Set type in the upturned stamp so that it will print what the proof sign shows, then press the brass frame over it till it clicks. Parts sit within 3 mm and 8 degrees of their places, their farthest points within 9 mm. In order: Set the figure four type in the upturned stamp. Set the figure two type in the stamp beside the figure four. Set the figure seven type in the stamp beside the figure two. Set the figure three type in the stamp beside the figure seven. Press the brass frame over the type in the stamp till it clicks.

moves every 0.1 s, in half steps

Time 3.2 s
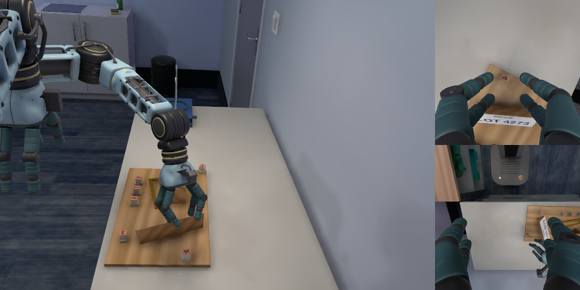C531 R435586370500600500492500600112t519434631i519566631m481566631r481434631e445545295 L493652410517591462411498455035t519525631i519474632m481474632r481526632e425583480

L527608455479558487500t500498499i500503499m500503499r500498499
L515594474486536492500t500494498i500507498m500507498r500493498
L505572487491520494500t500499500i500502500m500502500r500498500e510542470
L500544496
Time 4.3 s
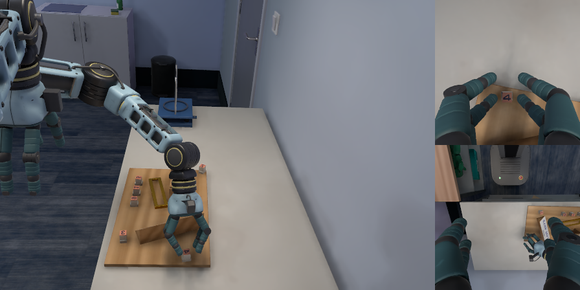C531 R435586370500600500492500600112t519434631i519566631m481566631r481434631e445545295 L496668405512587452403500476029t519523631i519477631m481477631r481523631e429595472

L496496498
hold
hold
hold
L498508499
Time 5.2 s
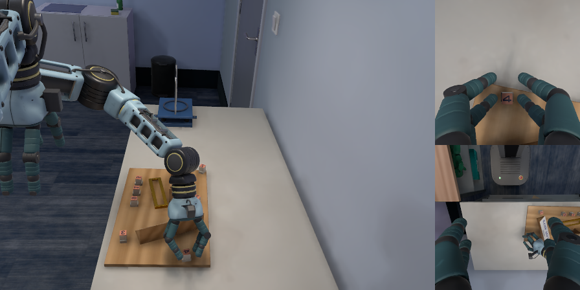C531 R435586370500600500492500600112t519434631i519566631m481566631r481434631e445545295 L496673405512587452403500475029t519523631i519477631m481477631r481523631e429597471

L498522499
hold
hold
hold
Lt500495500i500506500m500506500r500494500
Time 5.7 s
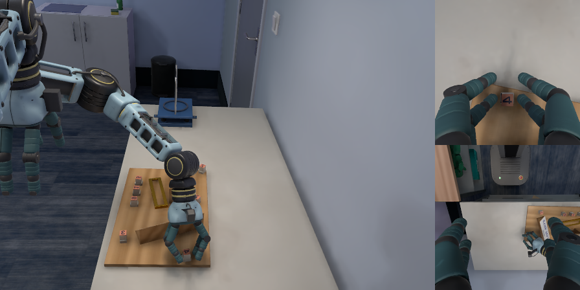C531 R435586370500600500492500600112t519434631i519566631m481566631r481434631e445545295 L496675405512587452403500475029t519523631i519477631m481477631r481523631e429598470

hold
Lt500495500i500506500m500506500r500494500
Lt500498499i500503499m500503499r500497499
Lt500495498i500508497m500508497r500492497
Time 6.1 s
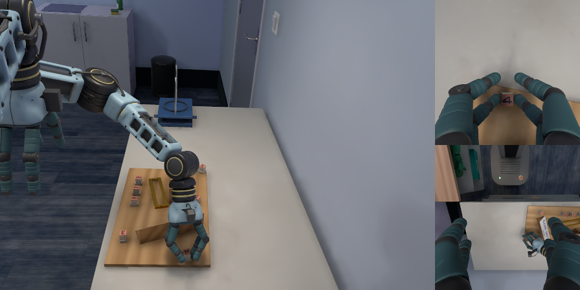C531 R435586370500600500492500600112t519434631i519566631m481566631r481434631e445545295 L496675405512587452403500475018t519517631i519483631m481483631r481517631e429598470

Lt500498499i500504499m500504499r500497499
Lt500496499i500507498m500507498r500493498
Lt500494498i500509497m500512496r500488496
Lt500494498i500509496m500512495r500487495
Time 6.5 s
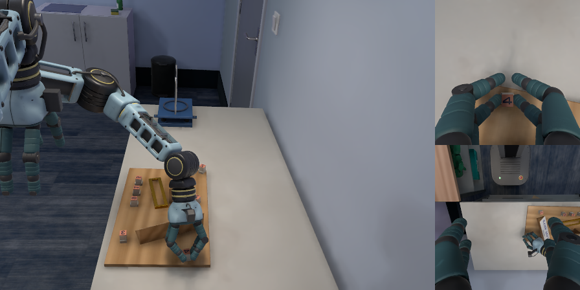C531 R435586370500600500492500600112t519434631i519566631m481566631r481434631e445545295 L496675405512587452403500475005t519512629i519491629m481485630r481515630e429598470

hold
L498496499i500502499r500489496
L498476499t500506503i500490504m500500501r500500501
L496452505
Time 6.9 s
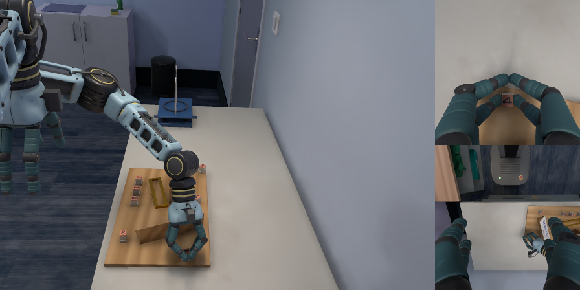C531 R435586370500600500492500600112t519434631i519566631m481566631r481434631e445545295 L496674405512587452403500475001t519510629i519493628m481485631r481515631e429598470

L492426529499502497500
L486414557497504497500e472460553
L481420589495508496500i500499501e454460565
L476434611494510493500
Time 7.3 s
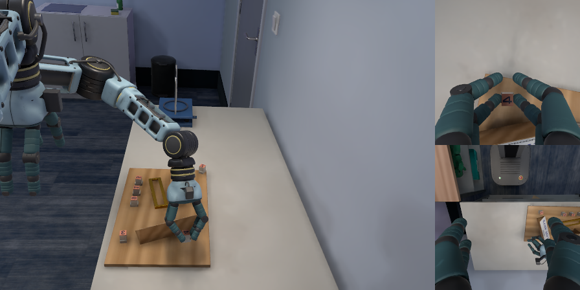C531 R435586370500600500492500600112t519434631i519566631m481566631r481434631e445545295 L495662413513586451403501476013t519515631i519485631m481484632r481516632e425592478

L475446626494512493500r500498499
L474454632494512493500m500502499
L473456636493512495500m500503499r500497499
L473458636491512494500
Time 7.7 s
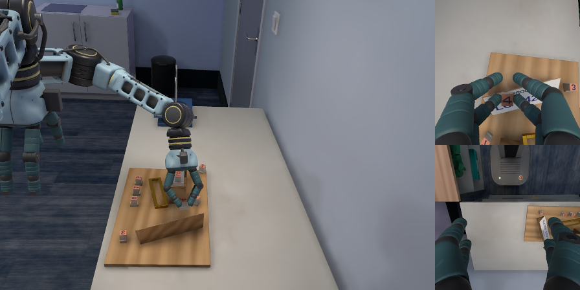C531 R435586370500600500492500600112t519434631i519566631m481566631r481434631e445545295 L491654434513584447402505483013t519515631i519485631m481484631r481516631e413588489

L473458636492512493500
L474458634492512493500
L474458634494512493500m500503499r500497499e466482521
L474464632493512495500e479484513
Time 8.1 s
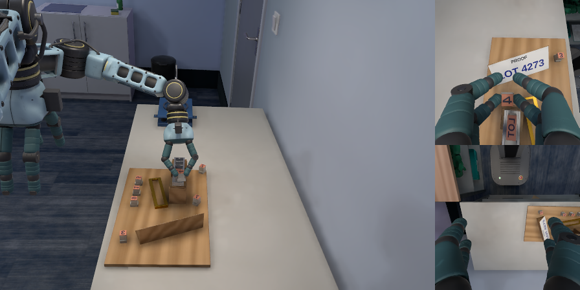C531 R435586370500600500492500600112t519434631i519566631m481566631r481434631e445545295 L487647456513581442401508489013t519515631i519485631m481484631r481516631e405586494

L476492622493510495500m500504499
L479522604495508496500r500496499
L485546569497506497500
L490552535
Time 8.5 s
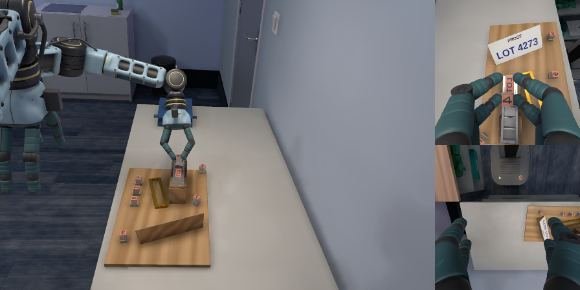C531 R435586370500600500492500600112t519434631i519566631m481566631r481434631e445545295 L484648474512578439401510494013t519515631i519485631m481485631r481515631e404586494

L495538513m500504499
hold
hold
Lr500496499
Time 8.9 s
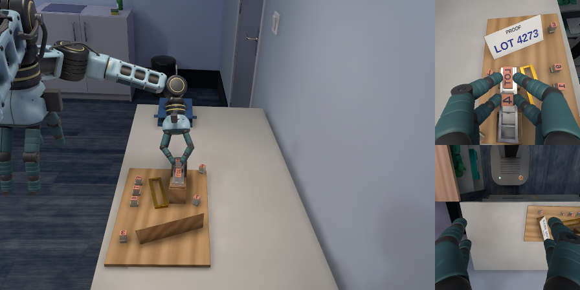C531 R435586370500600500492500600112t519434631i519566631m481566631r481434631e445545295 L483653476512578439401511494013t519515631i519485631m481485631r481515631e405588494

hold
Lm500505498
L498500495r500495498
L499502491504498500500
L498504488
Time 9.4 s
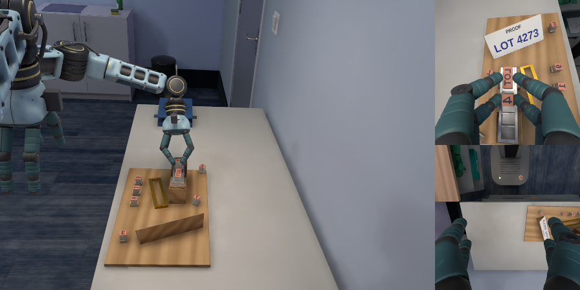C531 R435586370500600500492500600112t519434631i519566631m481566631r481434631e445545295 L483654476512579439401511494013t519515631i519485631m481485631r481515631e404588494

L499504491
L499504493
L497504497
hold
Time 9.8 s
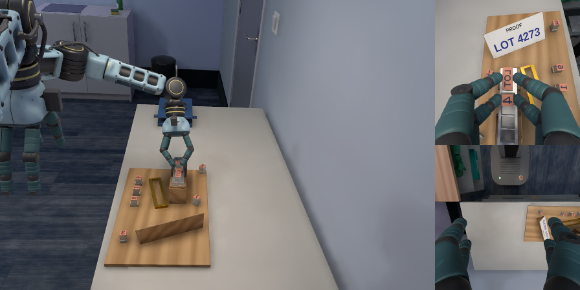C531 R435586370500600500492500600112t519434631i519566631m481566631r481434631e445545295 L483655475512579440401511493013t519515631i519485631m481485631r481515631e404588494

L496500500m500505498
L496500498503500503500r500495498
L497502497508500507500
L500502494513500510500
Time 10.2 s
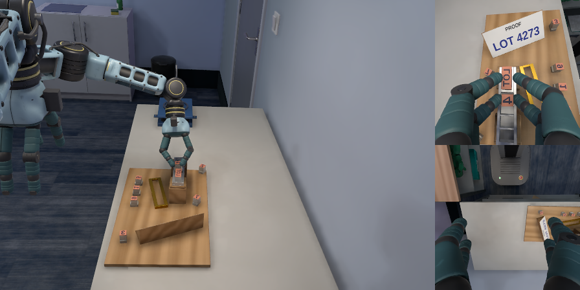C531 R435586370500600500492500600112t519434631i519566631m481566631r481434631e445545295 L483655475511580441401509494013t519515631i519485631m481485631r481515631e405588494

L504504491518500514500
L504506491518500514500t500501500i500498500m500504499r500497499
L504508491516500513500m500503499
L502510494511500509500t500501500
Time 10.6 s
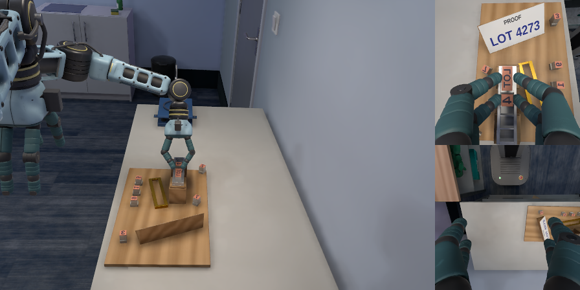C531 R435586370500600500492500600112t519434631i519566631m481566631r481434631e445545295 L484656474505586449400502494015t519516631i519484631m481485631r481515631e408588492

L500508496
L499506497r500498499
hold
hold
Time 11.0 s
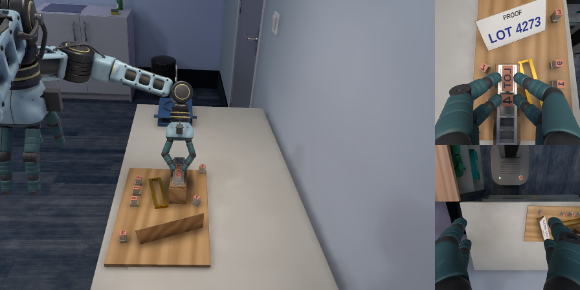C531 R435586370500600500492500600112t519434631i519566631m481566631r481434631e445545295 L484658474503587451400500494016t519516631i519484631m481485631r481516631e409588491

Lm500502499
Lr500498499
hold
Lt500505500i500496500m500497499r500503500
Lm500496499r500504500
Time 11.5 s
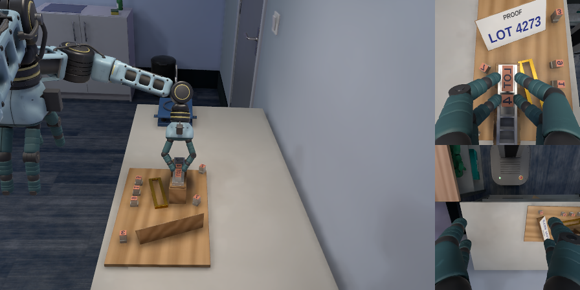C531 R435586370500600500492500600112t519434631i519566631m481566631r481434631e445545295 L484658474503587452400500494020t519519631i519482631m481483630r481517631e409588491

Lm500496499r500504500
Lt500501500i500498500m500497501r500503500
L499494497t500502500i500497500m500496501r500504500
L499480497
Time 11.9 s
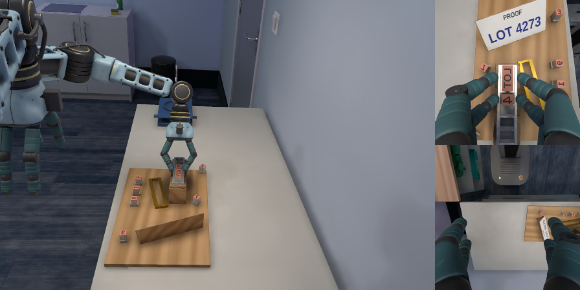C531 R435586370500600500492500600112t519434631i519566631m481566631r481434631e445545295 L484658474503587452400500494027t519522631i519479631m481479631r481521631e409588491

L501462503500496500500
L514456519500480500500
L528460537500462500500
L537478552500440500500e494488504
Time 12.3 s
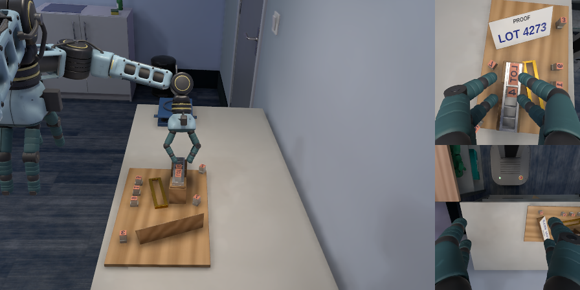C531 R435586370500600500492500600112t519434631i519566631m481566631r481434631e445545295 L487652478509587452402500482029t519523631i519477631m481478631r481523631e408586492

L543494559500424500500e491492505
L542508560498416499500e491496507
L542516560499412497500
L542520560499410497500
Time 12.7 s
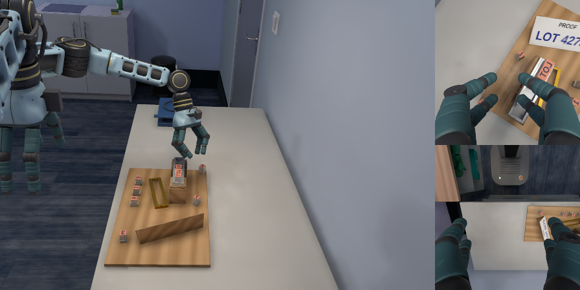C531 R435586370500600500492500600112t519434631i519566631m481566631r481434631e445545295 L495653488530587461421500439029t519523631i519477631m481478631r481523631e406585493

L540522560501410498500
L539528559501410498500
L536534556501410498500
L532546548501414498500
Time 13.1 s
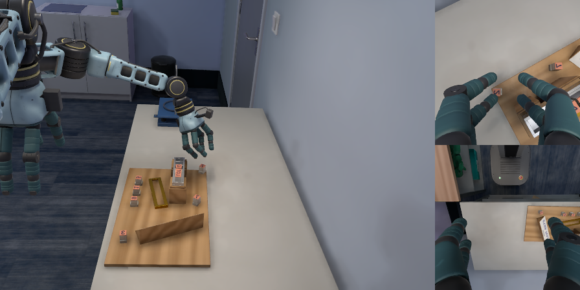C531 R435586370500600500492500600112t519434631i519566631m481566631r481434631e445545295 L502658499545587480460499408029t519523631i519477631m481478631r481523631e406586493

L525554538502422496500
L515556526502444496500
L508550512501468498500
L502532505501486498500
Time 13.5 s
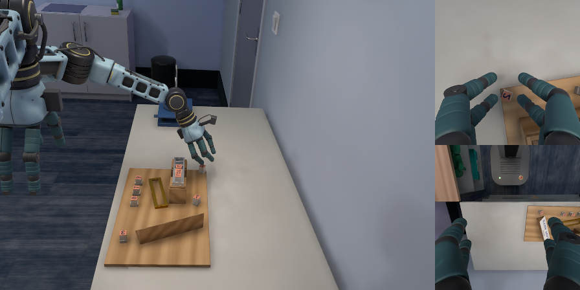C531 R435586370500600500492500600112t519434631i519566631m481566631r481434631e445545295 L505667504549587494490499401029t519523631i519477631m481478631r481523631e408589492

L498516499
hold
L497500497
hold
hold
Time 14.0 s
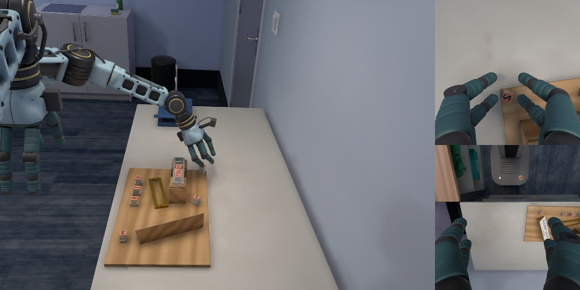C531 R435586370500600500492500600112t519434631i519566631m481566631r481434631e445545295 L505668504550587495491500400029t519523631i519477631m481478631r481523631e409590491

hold
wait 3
L497506497
L499516497
L498524499e515508489
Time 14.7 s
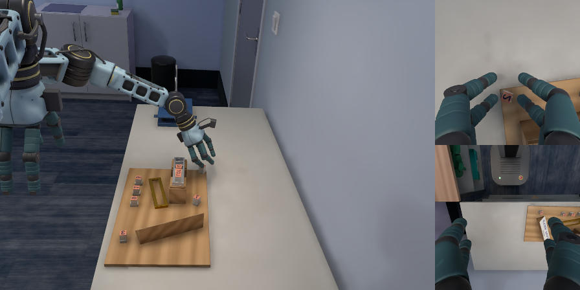C531 R435586370500600500492500600112t519434631i519566631m481566631r481434631e445545295 L505669504550587495491500400029t519523631i519477631m481478631r481523631e409591491

L498528499
L498524499
L497520497t500495500i500506500m500505500r500496500
hold
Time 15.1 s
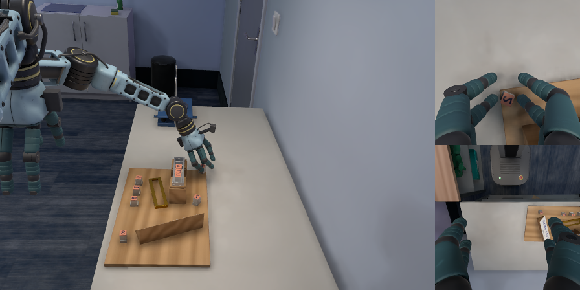C531 R435586370500600500492500600112t519434631i519566631m481566631r481434631e445545295 L505674504550587495491500400027t519522631i519478631m481478631r481522631e411592489

Lt500495500i500506500r500496500
Lt500496500i500504500m500505500r500496500
Lt500497500r500496500
Lt500499500i500502499m500501500r500499500
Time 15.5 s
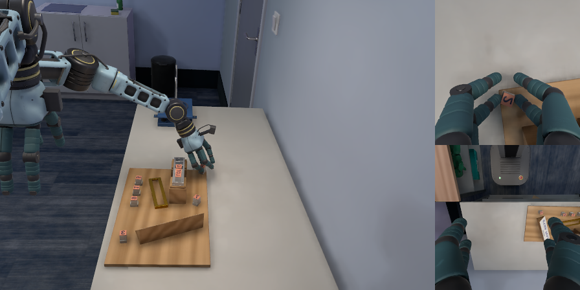C531 R435586370500600500492500600112t519434631i519566631m481566631r481434631e445545295 L505675504550587495491500400015t519516631i519484631m481484631r481518631e411593489

L498494499t500496498i500507497m500505498r500495498
L498478499t500493497i500511495m500510496r500490496
L497456497502502501500t500493497i500511496m500512495r500489496
L494432493501520498500i500508497r500489496
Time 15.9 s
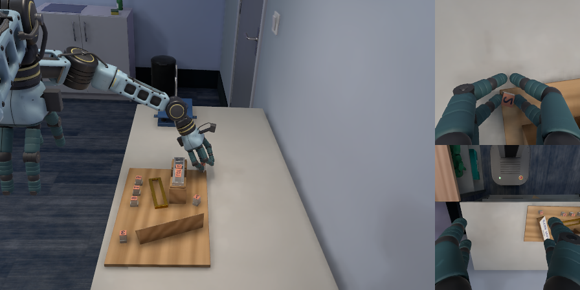C531 R435586370500600500492500600112t519434631i519566631m481566631r481434631e445545295 L505672504550587495490500400000t519509629i519493627m481486630r481516630e410591490

L490414487502542494500i500504499
L481412477502564490500t500506503i500490504m500499501r500498501
L470416466501580487500i500490504m500499502
L458430455499588487500r500497501
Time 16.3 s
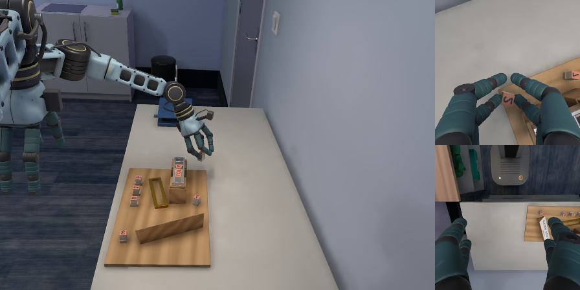C531 R435586370500600500492500600112t519434631i519566631m481566631r481434631e445545295 L503659501550585482462502408007t519513630i519489630m481484631r481517631e405587494

L448444447496592488500
L441458439495592487500m500502500r500497500
L436468435492594488500
L432480433491590490500m500503499r500497499e498500499
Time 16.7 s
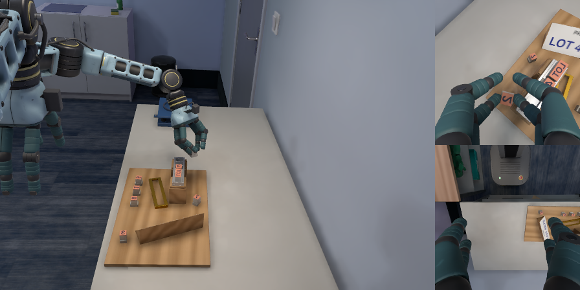C531 R435586370500600500492500600112t519434631i519566631m481566631r481434631e445545295 L494651491539581457422505438013t519515631i519486631m481483632r481516632e400587496

L436488435491582490500
L448504447492558493500m500504499
L462516461494534498500r500496499
L477518478m500504498r500496498
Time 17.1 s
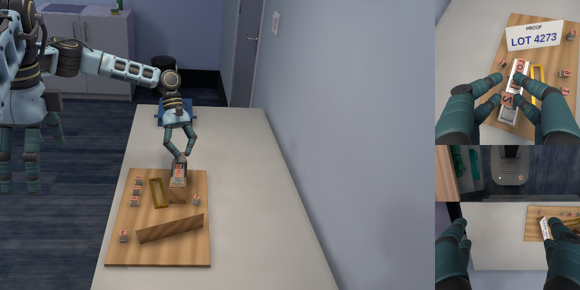C531 R435586370500600500492500600112t519434631i519566631m481566631r481434631e445545295 L485651482525578442405507470013t519515631i519486631m481484632r481516632e400587496

Lm500504498
L495504496500502500500
L497500497m500505498
hold
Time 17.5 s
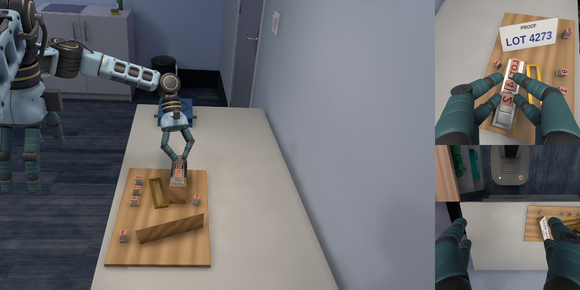C531 R435586370500600500492500600112t519434631i519566631m481566631r481434631e445545295 L484653481523578441404507472013t519515631i519486631m481484631r481516631e400587496

hold
Lr500495498
L499500497
L498504495504502500500
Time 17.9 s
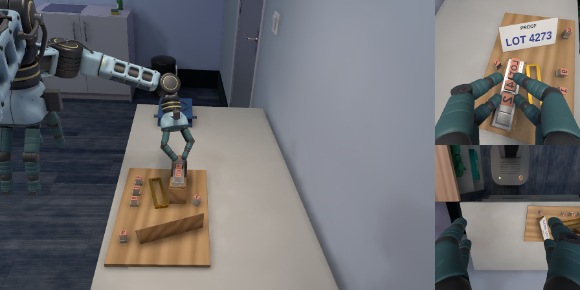C531 R435586370500600500492500600112t519434631i519566631m481566631r481434631e445545295 L484653481523578441404507472013t519515631i519486631m481485631r481516631e400587496

L499506493m500505498
L499506493
L498504495r500494498
L498504495m500505499
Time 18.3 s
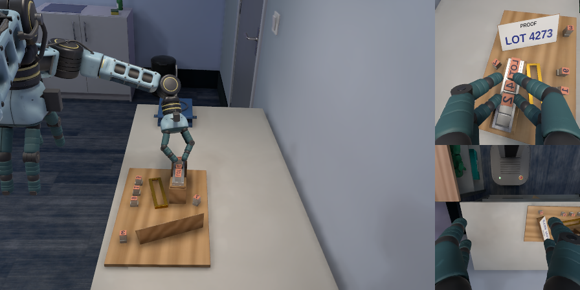C531 R435586370500600500492500600112t519434631i519566631m481566631r481434631e445545295 L484654481522579442404507473013t519515631i519486631m481485631r481516631e400588496

L497502497
L496502500m500506499
L496500500504500502500
L497502497509500506500
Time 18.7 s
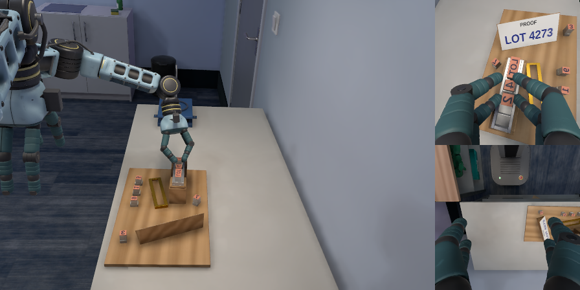C531 R435586370500600500492500600112t519434631i519566631m481566631r481434631e445545295 L484655481522579443404507473013t519515631i519486631m481485631r481516631e400588496

L500502494515500510500m500506498r500493498
L504504491518500514500
L504506491518500514500t500502500i500498500m500504498r500495498
L503508493514500512500r500496498
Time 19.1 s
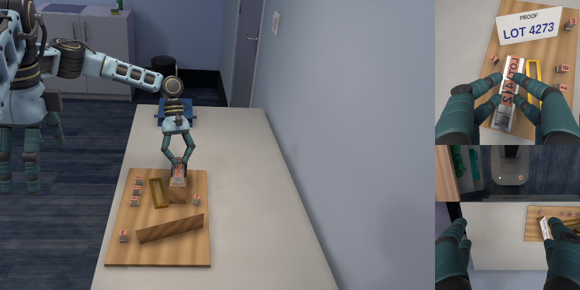C531 R435586370500600500492500600112t519434631i519566631m481566631r481434631e445545295 L484656480517585450404503474014t519515631i519485631m481484632r481515631e402587495

L502508494511500509500
L500508496m500504498
L500506496
Lr500496499
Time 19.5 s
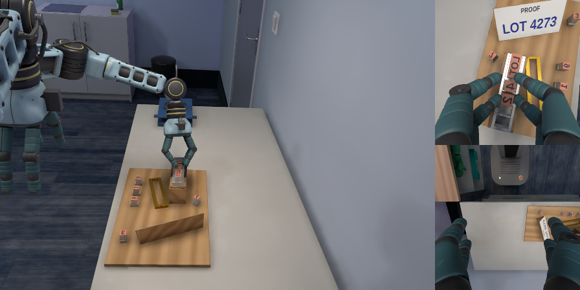C531 R435586370500600500492500600112t519434631i519566631m481566631r481434631e445545295 L484658480513588454403501474017t519517631i519484631m481484631r481515631e404587494

hold
Lm500503499r500497499
hold
hold
Lt500504500i500495500m500498499r500502499
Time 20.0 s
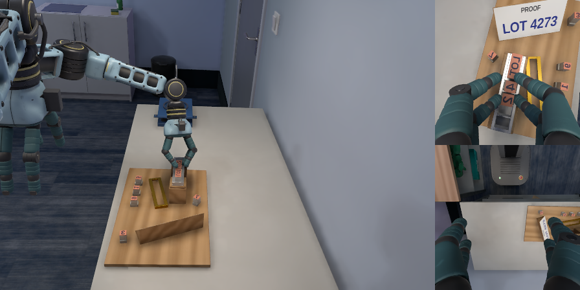C531 R435586370500600500492500600112t519434631i519566631m481566631r481434631e445545295 L485658479513588454403501474017t519517631i519484631m481484631r481516631e404588494

Lm500497499r500503499
Lm500496499r500503499
Lm500496501r500503501
L496488498t500501500r500503501
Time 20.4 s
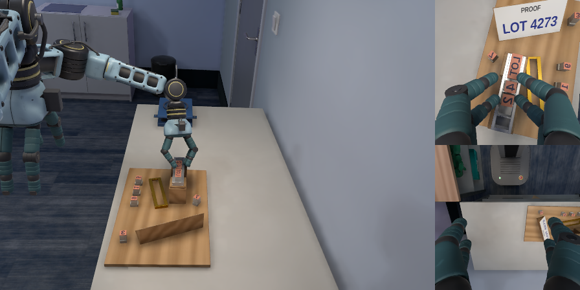C531 R435586370500600500492500600112t519434631i519566631m481566631r481434631e445545295 L485658479513588454403501474025t519521631i519479631m481480630r481520630e404588494

L497470497m500498501
L509452484502490501500
L529444460504474502500
L551452434506452502500
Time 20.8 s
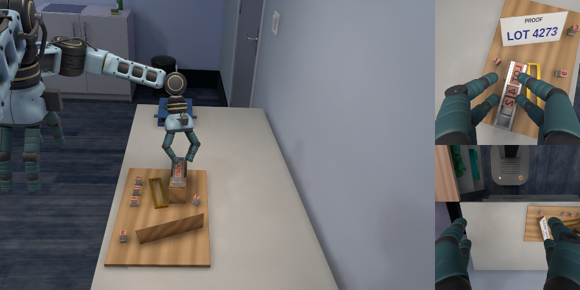C531 R435586370500600500492500600112t519434631i519566631m481566631r481434631e445545295 L487651476516589456406501466026t519521631i519479631m481479631r481521631e403586495

L567470415507434503500e525486491
L572504413509420506500e537490483
L567538421509414506500
L552568441506416507500
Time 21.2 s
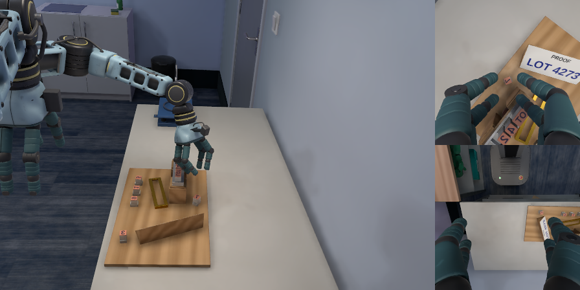C531 R435586370500600500492500600112t519434631i519566631m481566631r481434631e445545295 L499653463529591471429500429026t519521631i519479631m481479631r481521631e409584492

L531588465504424506500
L516588483503442503500
L505576493504464502500
L499552497
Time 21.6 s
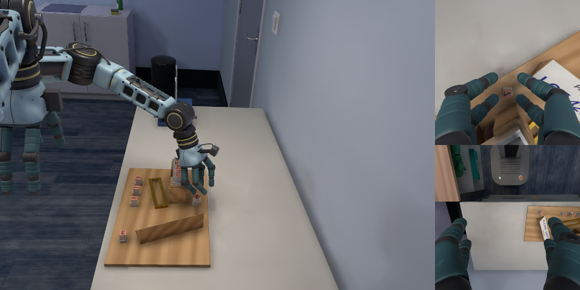C531 R435586370500600500492500600112t519434631i519566631m481566631r481434631e445545295 L503666461533593483454500411026t519521631i519479631m481479631r481521631e414588488

hold
hold
hold
L498500499
hold
